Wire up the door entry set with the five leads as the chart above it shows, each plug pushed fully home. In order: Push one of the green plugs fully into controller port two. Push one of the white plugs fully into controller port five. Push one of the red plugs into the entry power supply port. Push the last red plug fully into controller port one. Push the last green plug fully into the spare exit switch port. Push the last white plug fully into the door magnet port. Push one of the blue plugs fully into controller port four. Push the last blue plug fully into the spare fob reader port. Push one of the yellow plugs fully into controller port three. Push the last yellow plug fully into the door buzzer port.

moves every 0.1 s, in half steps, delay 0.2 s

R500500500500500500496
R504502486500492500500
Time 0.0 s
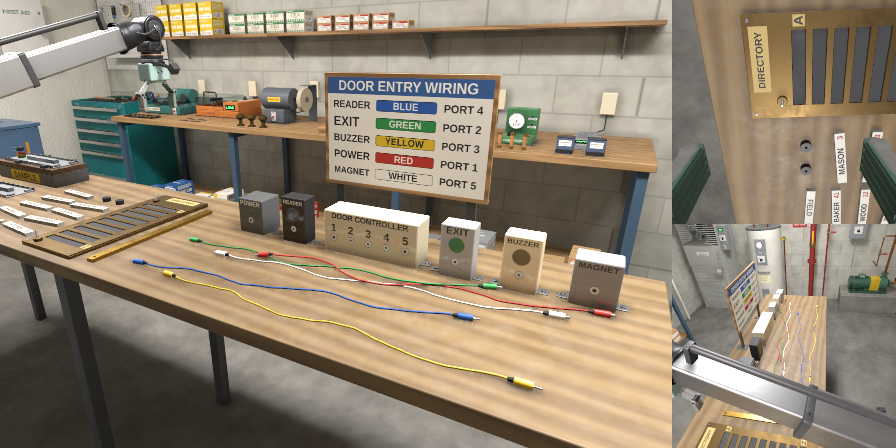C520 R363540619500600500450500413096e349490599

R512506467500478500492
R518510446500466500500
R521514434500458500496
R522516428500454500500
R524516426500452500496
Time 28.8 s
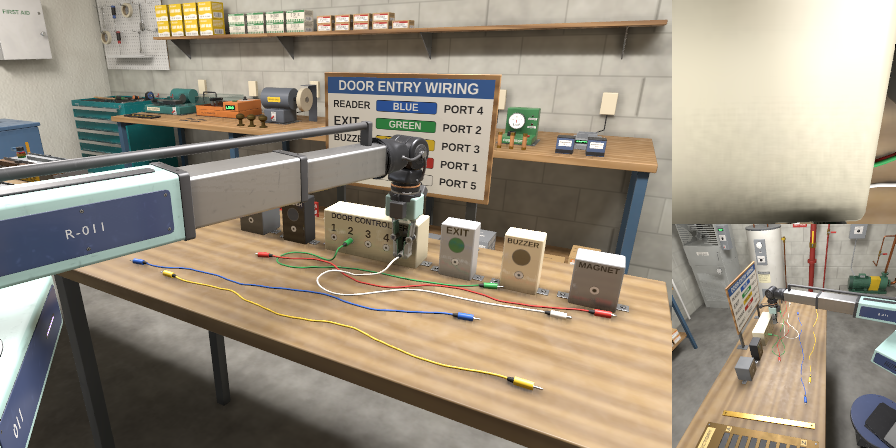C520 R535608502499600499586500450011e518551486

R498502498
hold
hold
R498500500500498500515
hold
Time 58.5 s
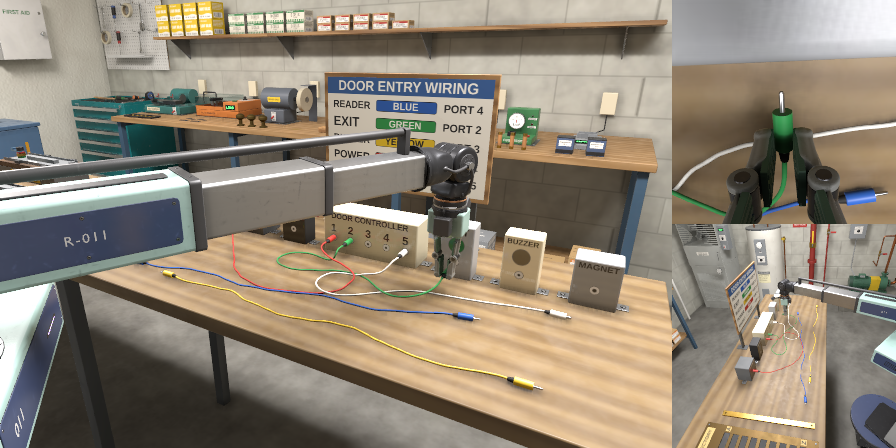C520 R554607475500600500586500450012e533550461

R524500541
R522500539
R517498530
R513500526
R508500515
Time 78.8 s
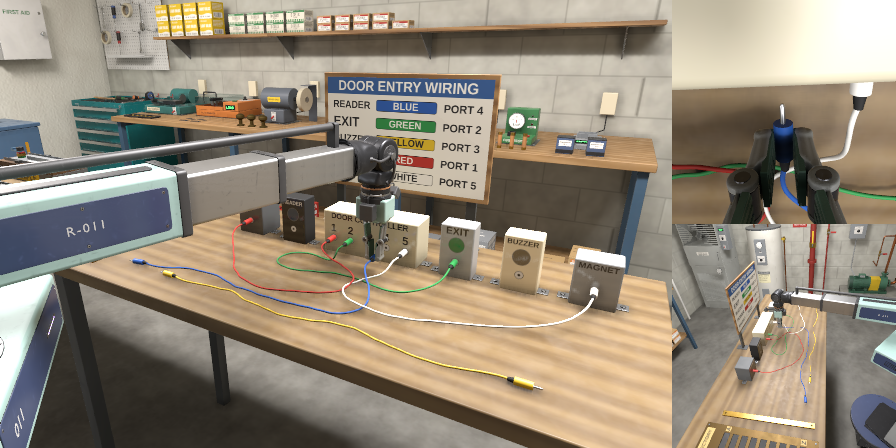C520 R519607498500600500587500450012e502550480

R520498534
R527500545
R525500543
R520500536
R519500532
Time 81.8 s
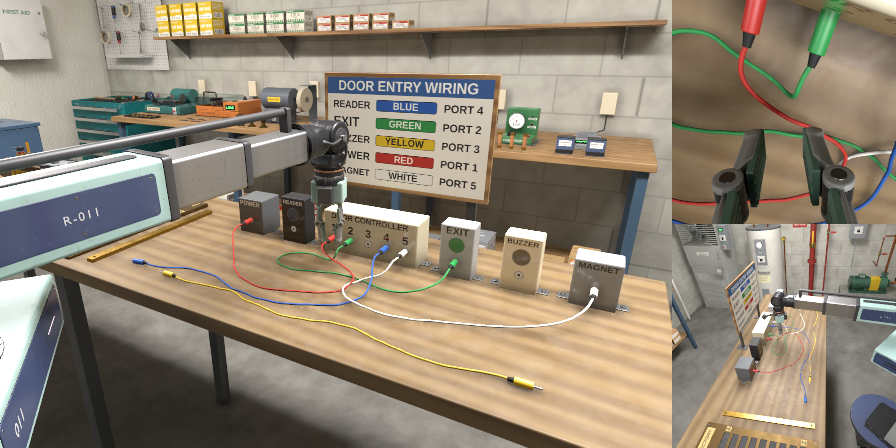C520 R488599505501600500599499489026e473543485

R358502509500450500500
R358500509500452500500
R358502509500452500500
R358502511500450502500
R358502511500450502500
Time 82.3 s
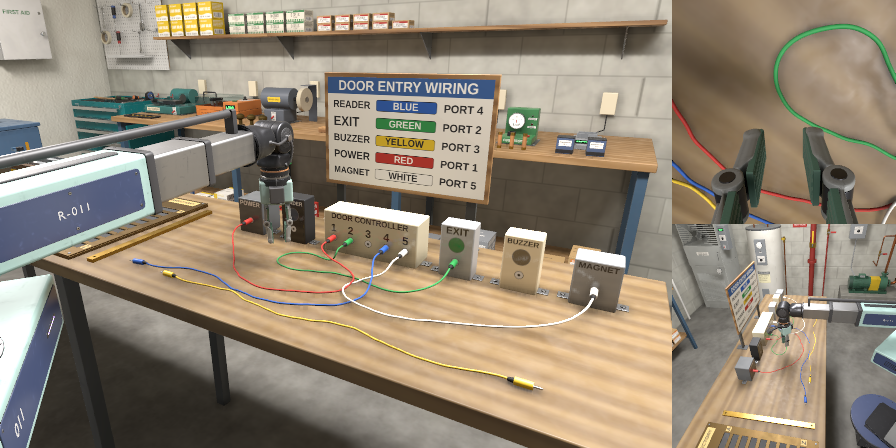C520 R458600508501600500597499524026e447543485

R358500511500450502500
R356500510500450500500
R356500508500450500500
R358502509500452500500
R358502509500452502500
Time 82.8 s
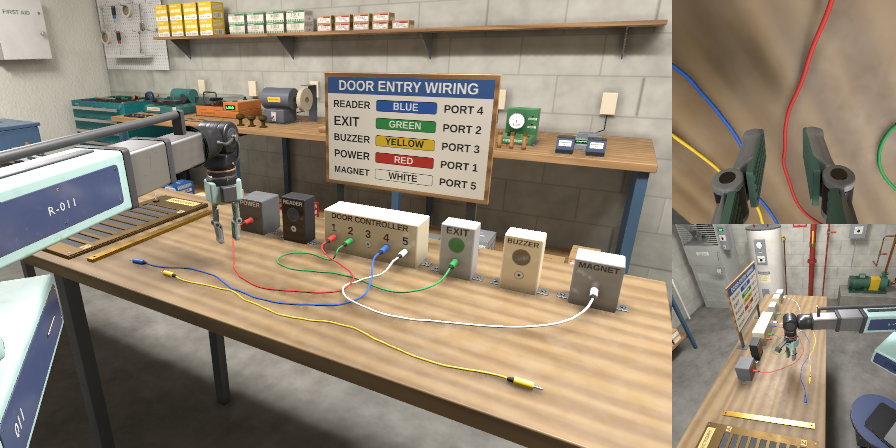C520 R428600510501600500582499558026e421544486

R360502511500452502500
R362504509500450502500
R366506510500452502500
R370510510500454502500
R380514509500458502500
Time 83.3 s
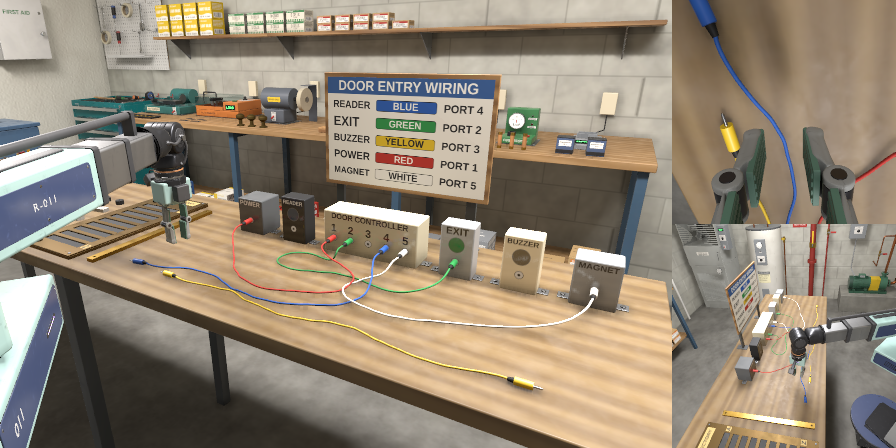C520 R396601512500600500553500585026e396544487

R397516507500464500500
R425514504500474500500
R457508503
R484504502
hold
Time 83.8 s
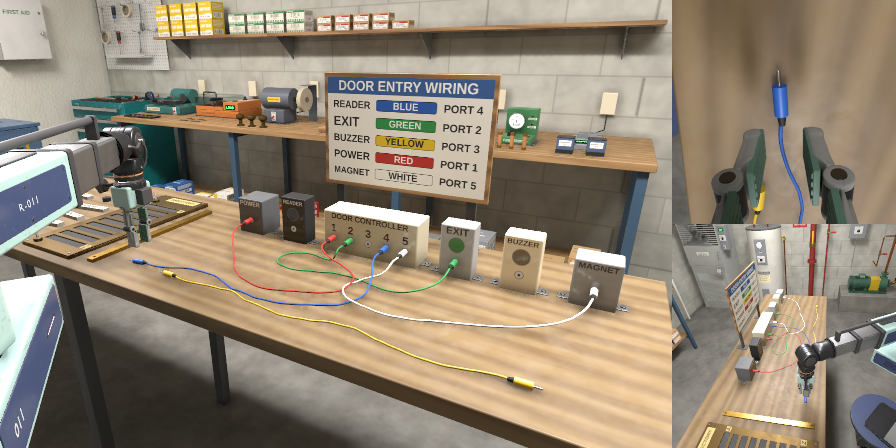C520 R378603513501600500535500594026e379546488

hold
R500518500
R500538500
R500556500
R498560500
R500552500
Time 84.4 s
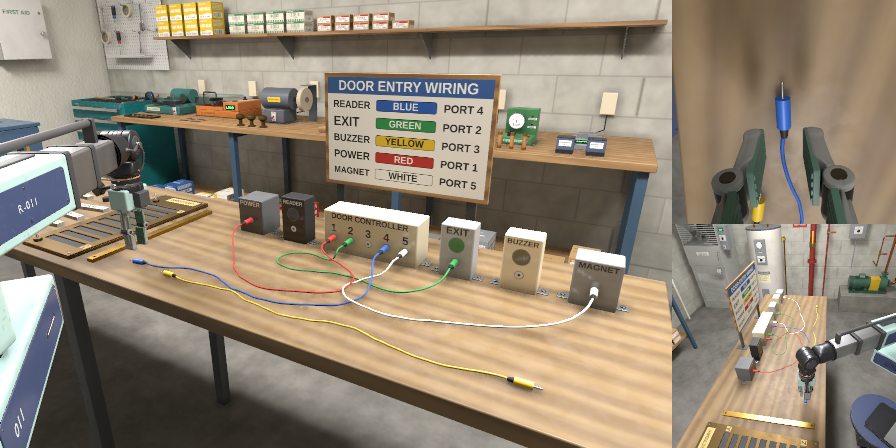C520 R378607513500600500535500594026e379551488

R500540500
R500524500
hold
hold
R500500500500500500474
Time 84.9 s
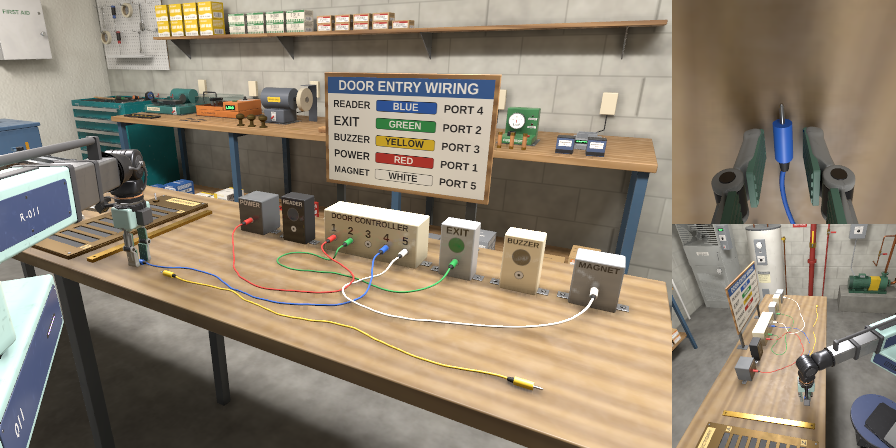C520 R378616513500600500535500594026e379557489

hold
hold
hold
hold
hold
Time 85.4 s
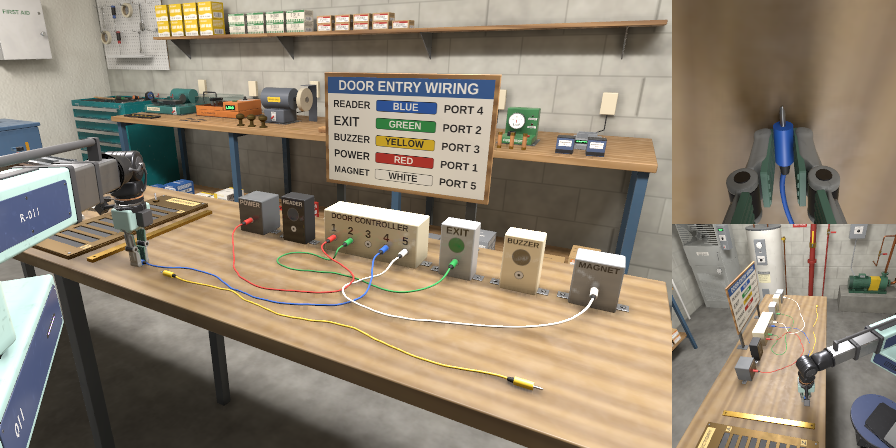C520 R378616513500600500535500594011e379557489

R500496500
R500476500500504500500
R502452500500510500500
R508434501500522500500
R516432502500534500500
R530442505500542500500
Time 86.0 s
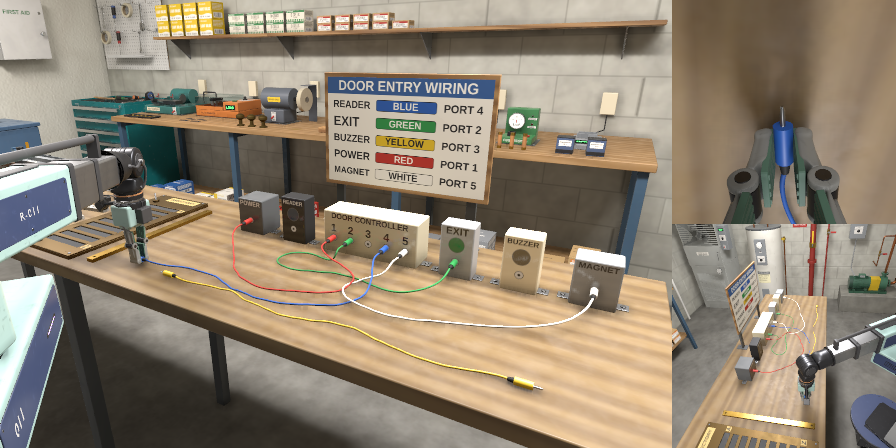C520 R378612513500600500538500593011e379552488

R543456509500546500500
R561472513500546500500
R573484514500548500500
R583494515500548500500
R587498516500548500500
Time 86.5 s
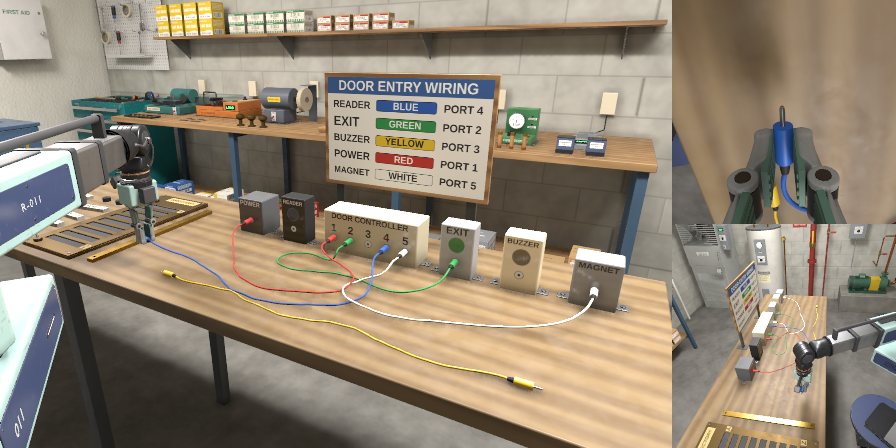C520 R386601515500600500564500577011e387545490

R589500518500546500500
R589500518500546500500
R589500518500548498500
R589500516500548498500
R591500516500548498500
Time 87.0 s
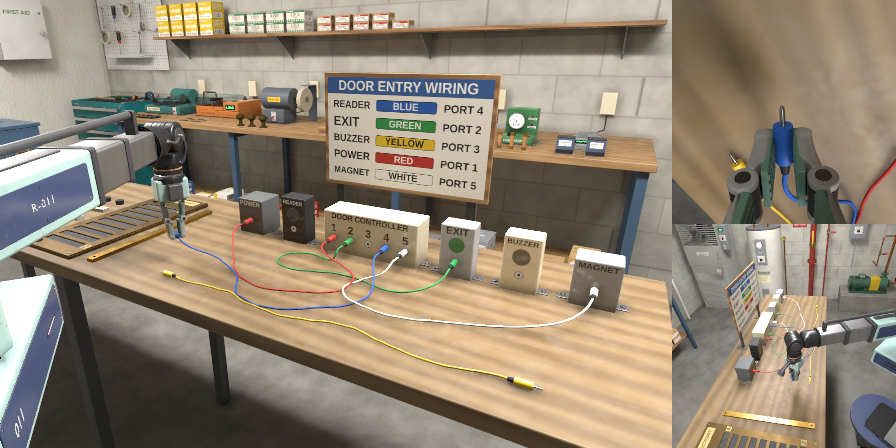C520 R405601518499600500586501550011e403544494

R591500516500546500500
R591500518500548500500
R589500518500548500500
R589500518500548498500
R589500516500546498500
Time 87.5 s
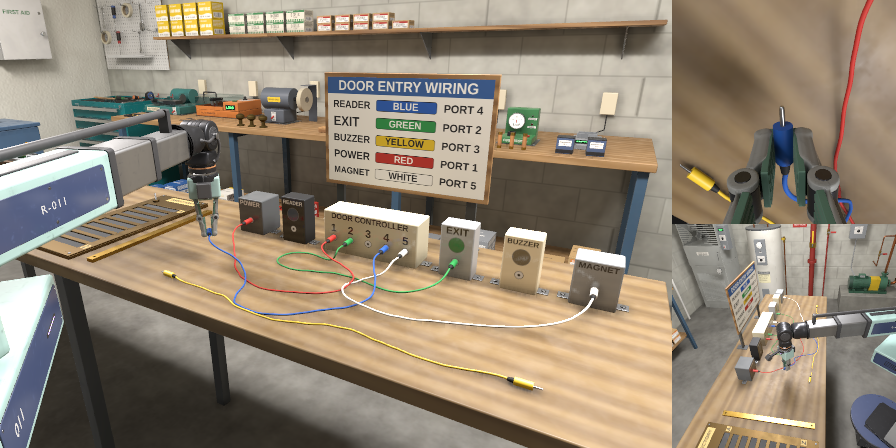C520 R424601522500600500598500517011e420544498

R589500516500546500500
R589500516500548500500
R585502517500548500500
R580506519500548498500
R578514521500546498500
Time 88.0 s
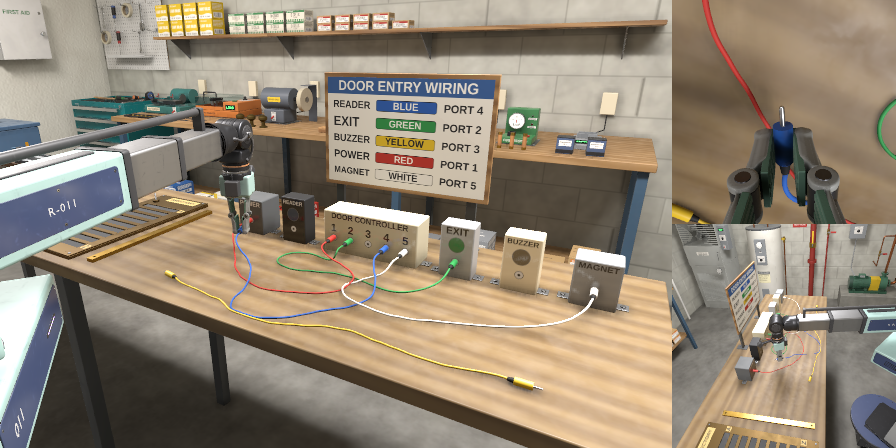C520 R442601525500600500598500483011e436544502

R574524522500542500500
R566534523500534500500
R554538522500524500500
R535530514500514498500
hold
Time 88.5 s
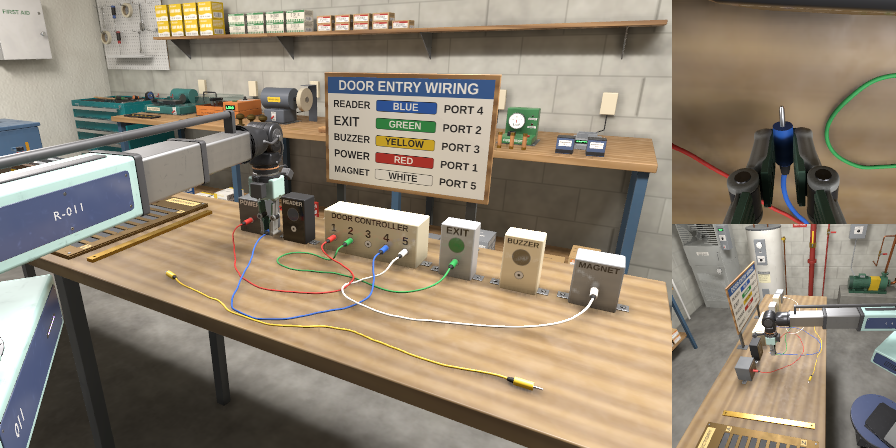C520 R459606530500600500588500453011e449549508

hold
hold
R510500519
R520500536
R525500545
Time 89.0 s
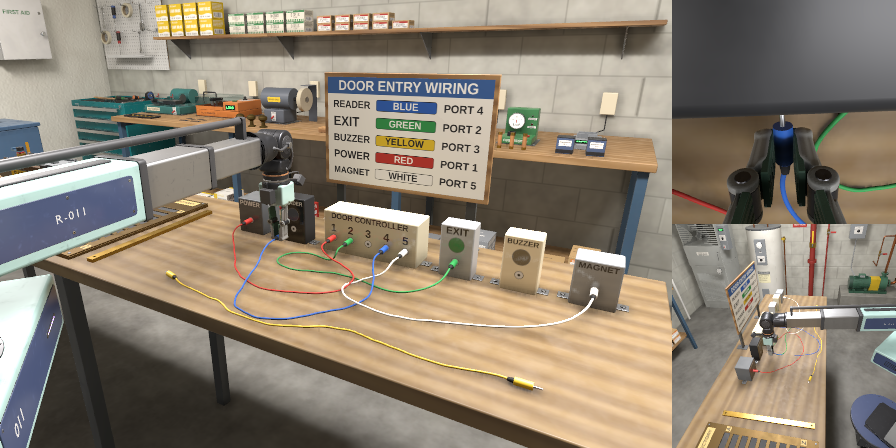C520 R461608531501600500587500450011e451551509

R523500543
R520500534
R519500532
R517500530
R517500530
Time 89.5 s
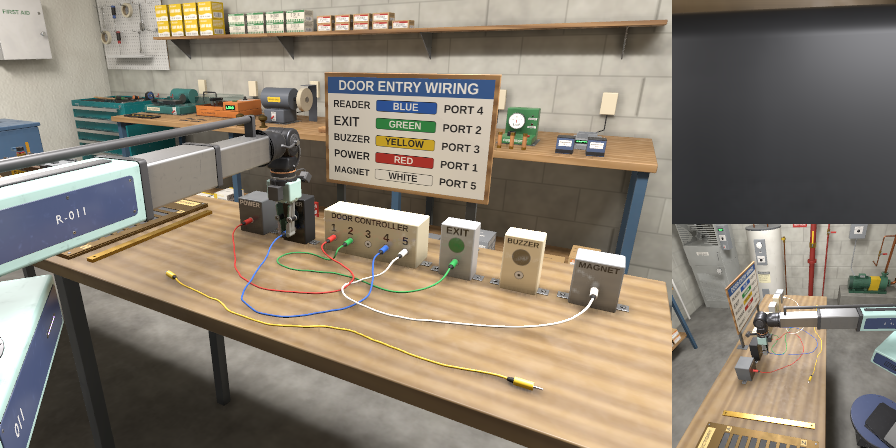C520 R466608539500600500587500450011e456551517

R515500526
hold
R505500509504500498500
R500500500
R500500498
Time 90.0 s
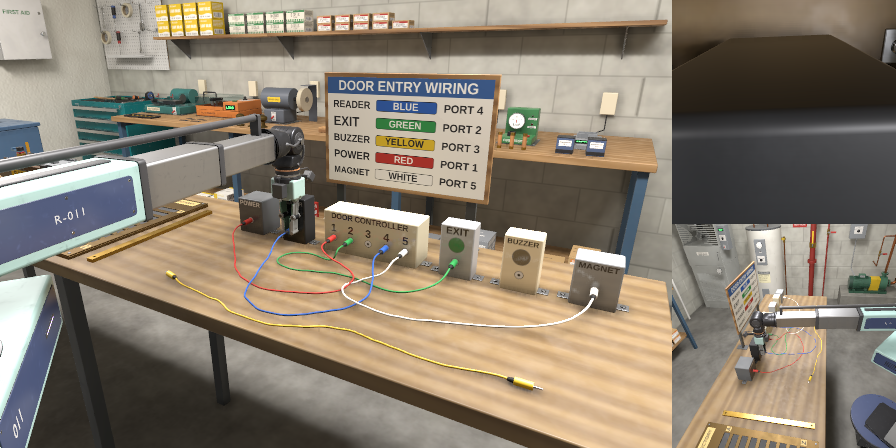C520 R467608541500600498587500450011e457551520

hold
R500500498
hold
hold
R500500498500500500515
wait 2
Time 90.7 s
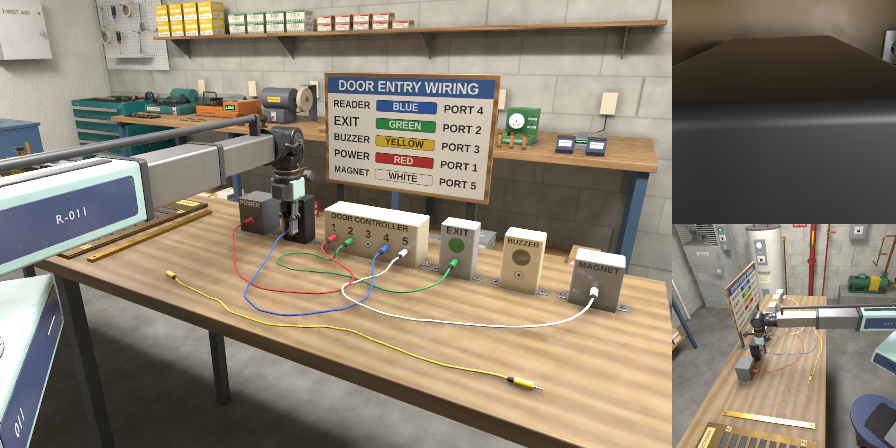C520 R467608541500600500587500450011e457551519

hold
hold
hold
R495488493
R484466478
R470454465500494500500
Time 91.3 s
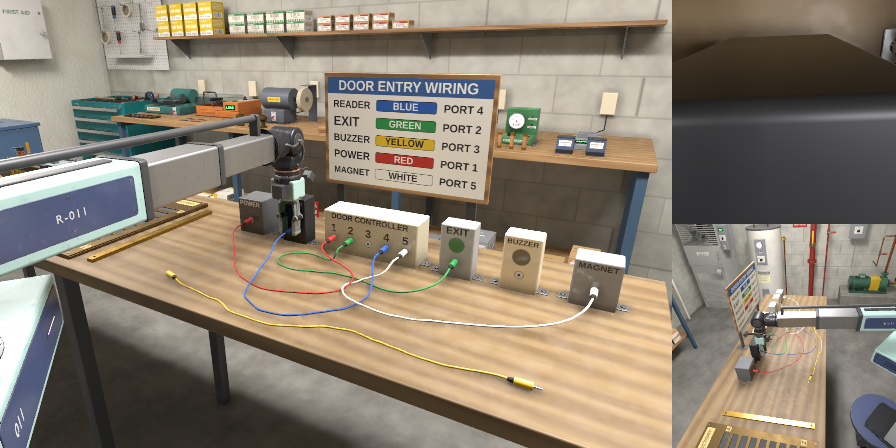C520 R467607541500600500587500450026e457550518

R455456453500482500500
R439470447500472500500
R430486444500466500500
R426494444500462500500
R431500450500458500500
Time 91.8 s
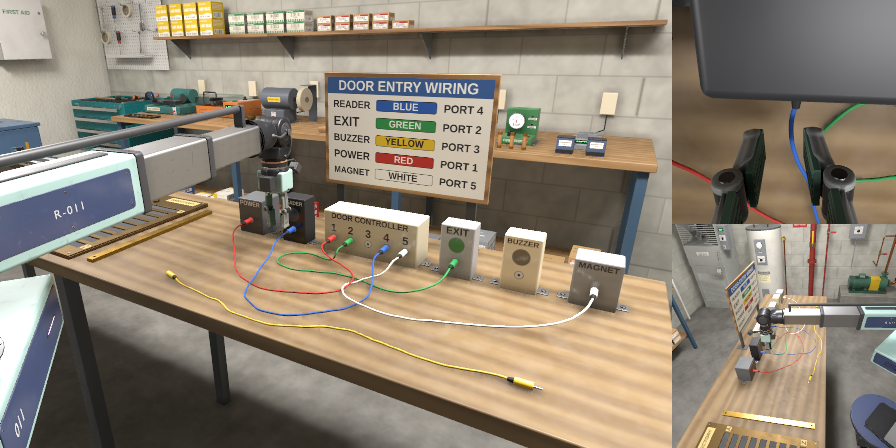C520 R457600532500600500592500462026e447544509

R435500455500454500500
R435500455500452500500
R431500450500452500500
R425500448500452500500
R423500445498452500500
